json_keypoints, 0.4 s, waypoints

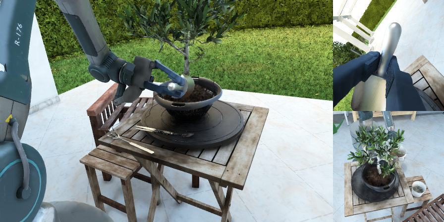R 312 -371 943, -63 -75 -22, -16 40 -90, 16. Camera -247 -186 1179, 87 -23 -45, -28 -96 -5
{"arm": {"points": [387.8, -281.9, 969.2, 315.0, -378.6, 959.8, 309.0, -364.1, 926.9]}}

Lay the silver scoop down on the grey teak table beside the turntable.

{"arm": {"points": [326.0, -293.6, 966.3, 253.4, -378.5, 921.0, 255.6, -368.4, 903.3]}}
